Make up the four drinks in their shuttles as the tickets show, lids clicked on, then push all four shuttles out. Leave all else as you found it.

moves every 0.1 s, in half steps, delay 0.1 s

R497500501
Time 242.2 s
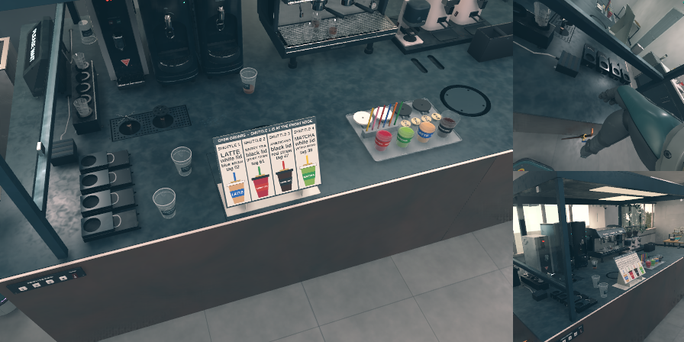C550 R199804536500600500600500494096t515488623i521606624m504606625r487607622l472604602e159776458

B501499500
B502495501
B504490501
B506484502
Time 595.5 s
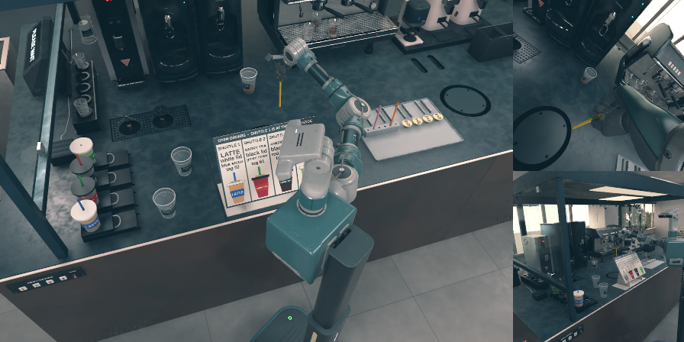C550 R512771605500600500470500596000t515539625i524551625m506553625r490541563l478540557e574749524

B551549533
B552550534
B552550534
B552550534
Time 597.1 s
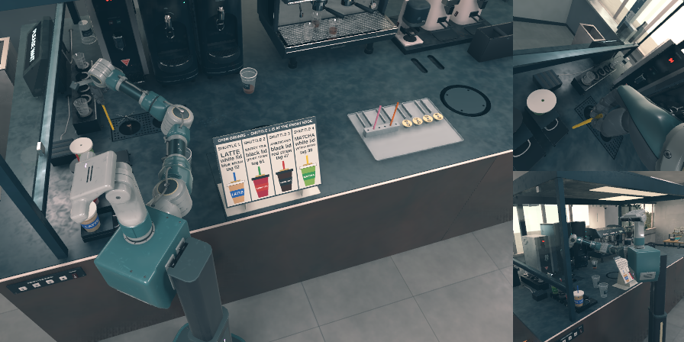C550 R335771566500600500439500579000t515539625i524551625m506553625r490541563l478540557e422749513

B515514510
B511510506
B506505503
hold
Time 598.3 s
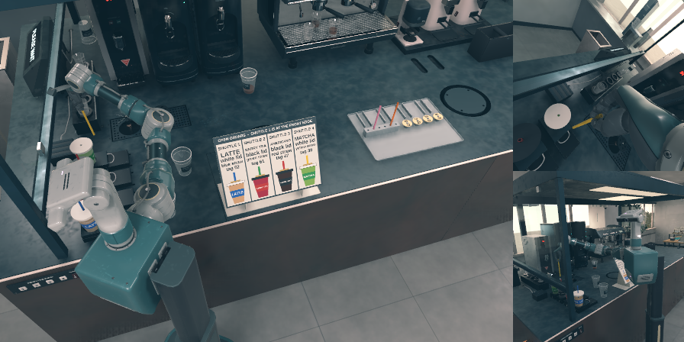C550 R319771560500600500436500577000t515539625i524551625m506553625r490541563l478540557e407749509

R459512484
R446516479497500503500
R445516481497500503500
R457520483499500504500
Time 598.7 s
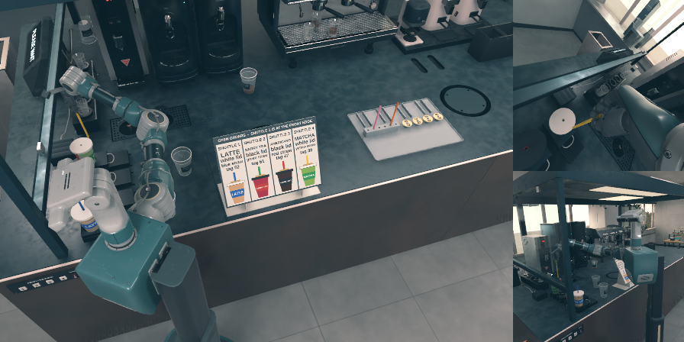C550 R310774557498600498436501577000t515539625i524551625m506553625r490541563l478540557e399750507

R471522486
R488522492
R498518495
R501510496
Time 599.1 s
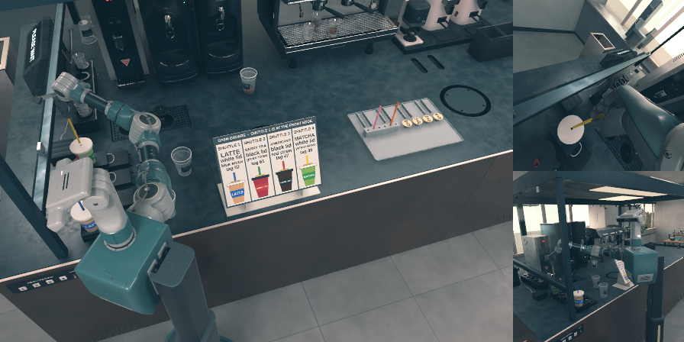C550 R304779555497600497436500577000t515539625i524551625m506553625r490541563l478540557e396752507

hold
hold
hold
hold
R503502497
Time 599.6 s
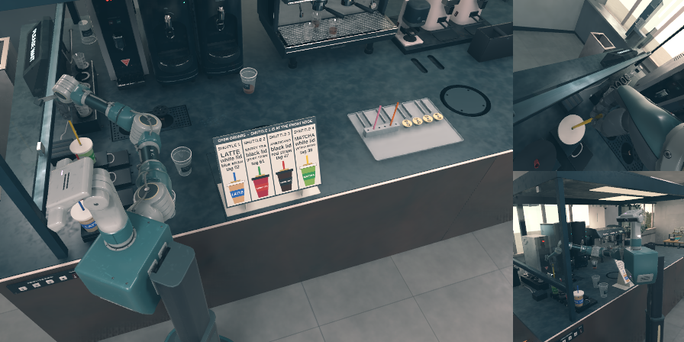C550 R304780555497600498436500577000t515539625i524551625m506553625r490541563l478540557e396752507

R503508497
R502514494
R502518494
R501522496
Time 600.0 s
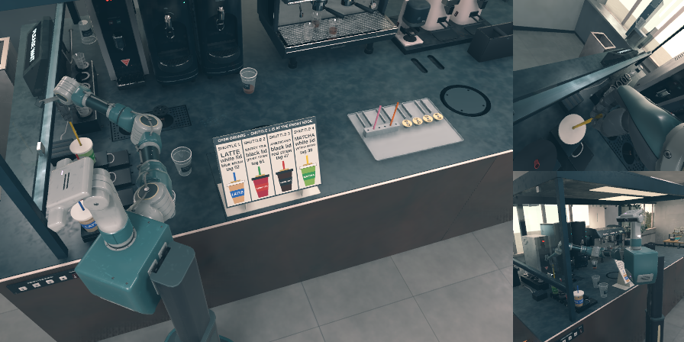C550 R304782555497600498436500577000t515539625i524551625m506553625r490541563l478540557e397753507

R501522496
R501514496
hold
hold
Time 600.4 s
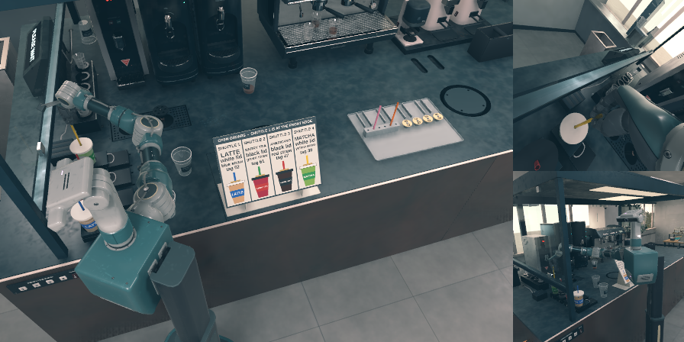C550 R304786555497600498436500577000t515539625i524551625m506553625r490541563l478540557e398755507

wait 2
R503518497
R503540497
R503556499
R503562499
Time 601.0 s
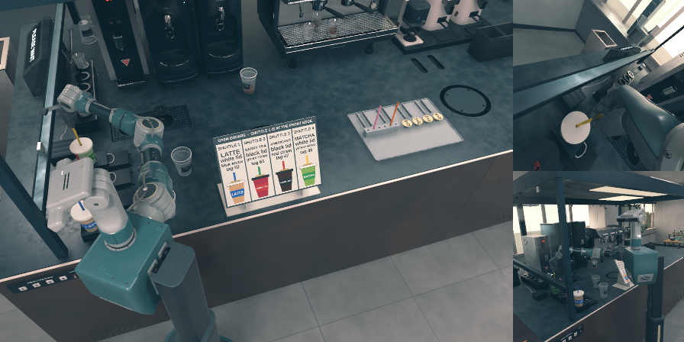C550 R304794555497600498436500577000t515539625i524551625m506553625r490541563l478540557e399758507

R501564498e499518497
R501560496
R503548497
R503536497
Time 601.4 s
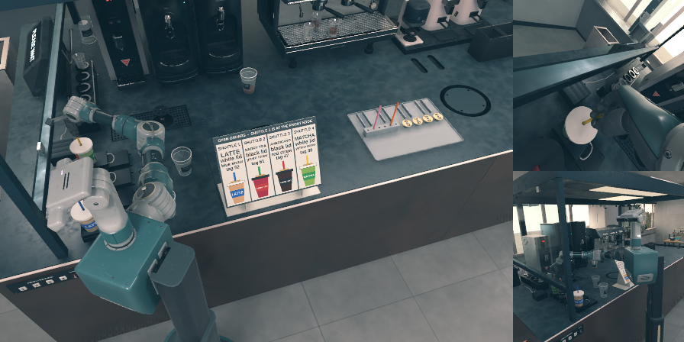C550 R304806555497600497436500577000t515539625i524551625m506553625r490541563l478540557e399760506

R501524496
R501518496
hold
hold
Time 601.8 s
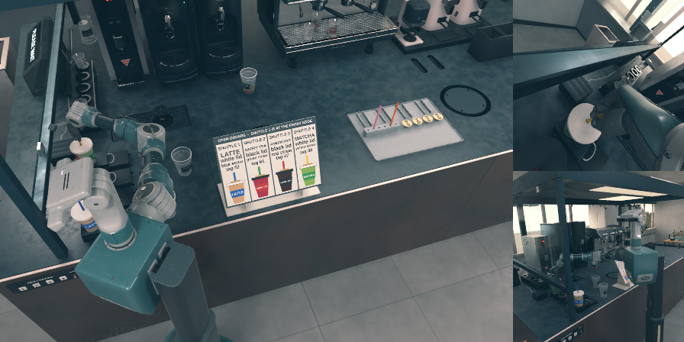C550 R305811555497600498436500577000t515539625i524550625m506553625r490541563l478540557e400763506

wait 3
Rt501502499i499500500m500499500
Rt500497500i500505501m501504501r500499501l501499501
Rt500493500i501511501m501509501r500500502l500500502
Rt500492500i501512500m500510500r500499503
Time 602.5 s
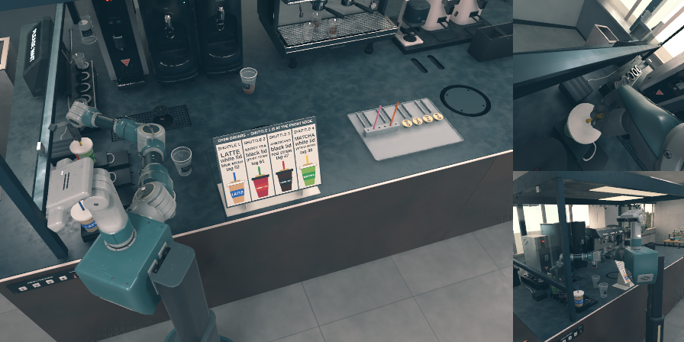C550 R305811555497600498436500577001t515538624i523553625m506555625r490541563l479540557e399763506

Ri500509500m500508500r500500502l500500502
Rm500503500
hold
hold
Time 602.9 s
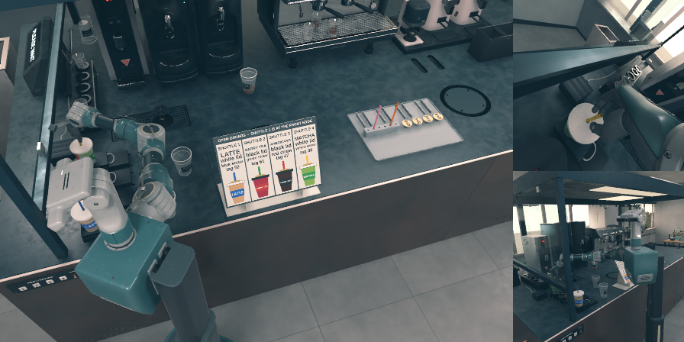C550 R305811555497600497436500577018t515531624i524564626m506564625r490540566l478539559e400763506

R501484496
R503458497
R511430498
R523410502501498498500
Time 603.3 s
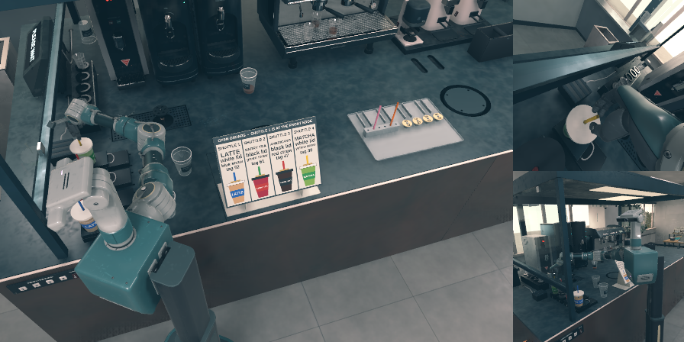C550 R305803556497600498436500577018t515531624i524564626m507563625r490540566l478539560e400761507

R534400505501498496500
R536398506503500497500
R534412505e508464507
R525430502501500498500
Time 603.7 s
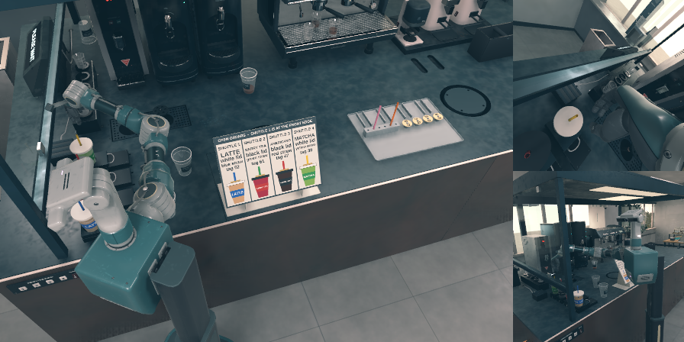C550 R312783558499600499436500576018t515531624i524564626m507563625r490540566l478539560e404753508

R516454501501500498500
hold
hold
hold
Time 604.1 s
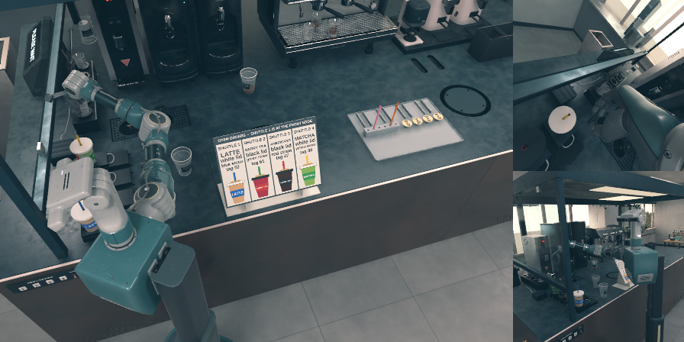C550 R314777558500600499436500576018t515531624i524564626m507563625r490540566l478539560e404751508

R503498497
hold
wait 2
R503498497
hold
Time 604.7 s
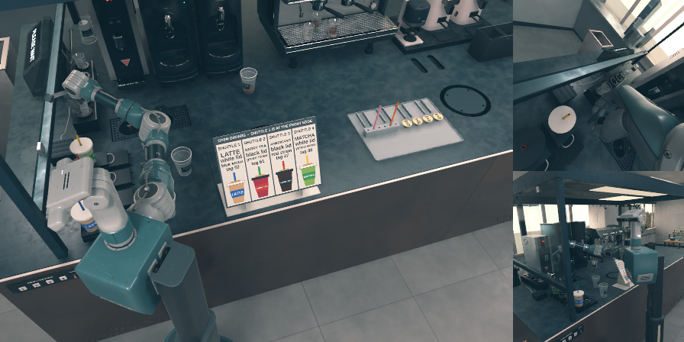C550 R314777559500600499436500576018t515531624i524564626m507563625r490540566l478539560e404751508

hold
hold
B498498499
B494494495
B487489490
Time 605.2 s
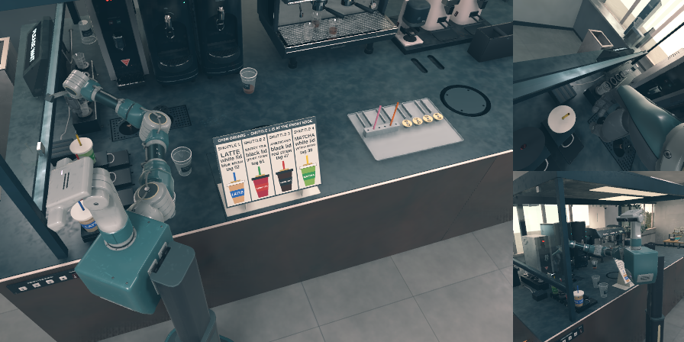C550 R315777559500600500436500577018t515531624i524564626m507563625r490540566l478539560e405751509

B479482485
B472476480
R508496496 B466471475
B461467471
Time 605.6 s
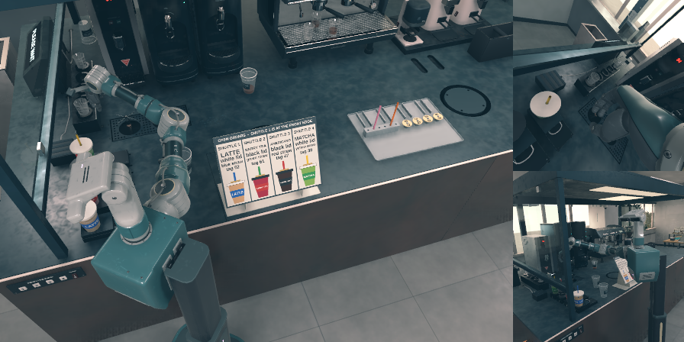C550 R337777568500600500440500580018t515531624i524564626m507563625r490540566l478539560e421751513

B457464469
B453461467
B450459464
B448458462
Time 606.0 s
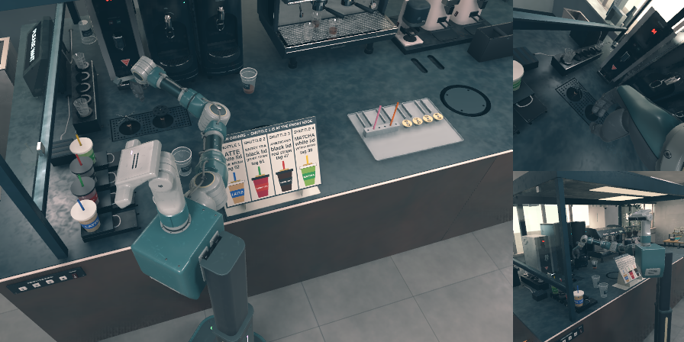C550 R379777583500600499448500585018t515531624i524564626m507563625r490540566l478539560e456751520

B448457462
B448457463
B450458464
B452461465
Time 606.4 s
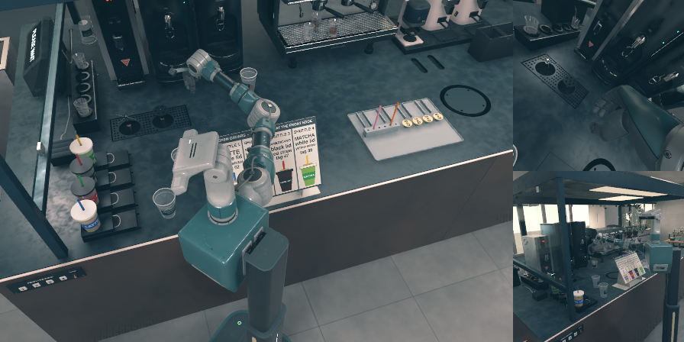C550 R437777597500600499459500591018t515531624i524564626m507563625r490540566l478539560e510751524

R498498495 B455463467
B460466471
B465470475
B471476479
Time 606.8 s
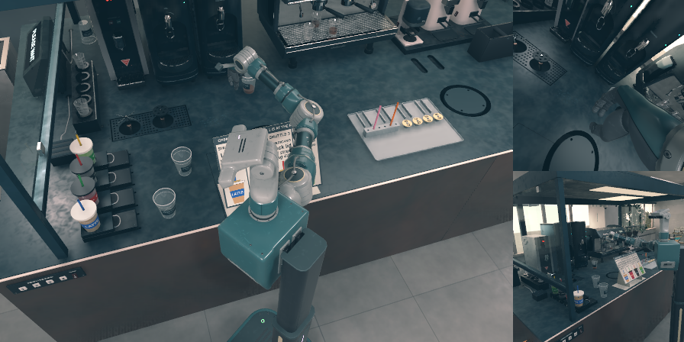C550 R474777601499600500467500594018t515531624i524564626m507563625r490540566l478539560e537751523

B477481483
B484486488
B491492493
B497497497
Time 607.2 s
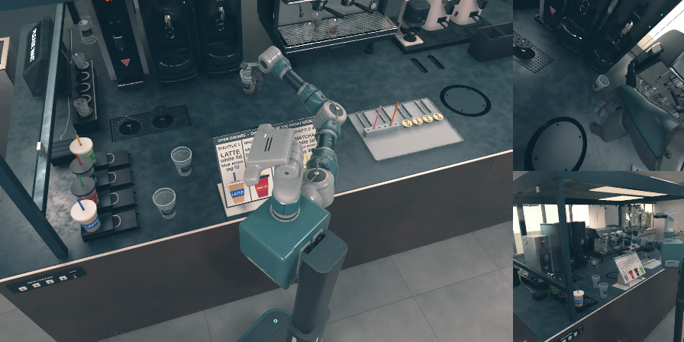C550 R496777602499600500471500596018t515531624i524564626m507563625r490540566l478539560e557751521

B499496498
B497492496
B495486492
R513498498500500500500 B493481488
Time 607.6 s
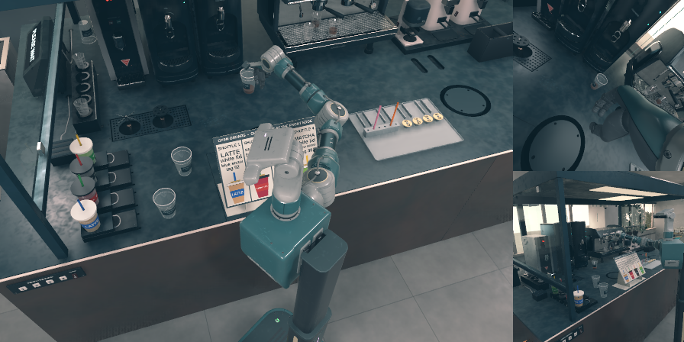C550 R499777603500600500472500596018t515531624i524564626m507563625r490540566l478539560e561751521

B491477485
B489473483
B487469481
B486466480
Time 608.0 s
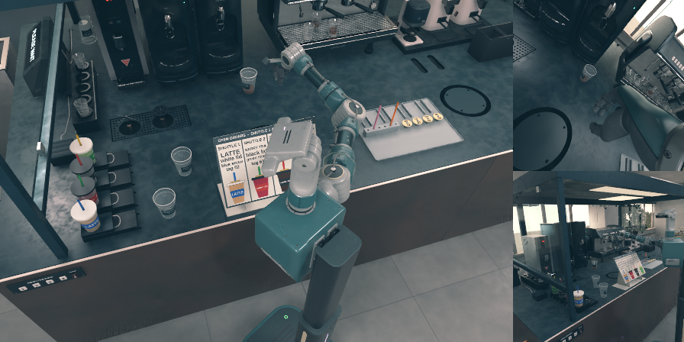C550 R520777609500600499476501597018t515531624i524564626m507563625r490540566l478539560e576751523

B485463478
B484460475
B483458473
B483456472
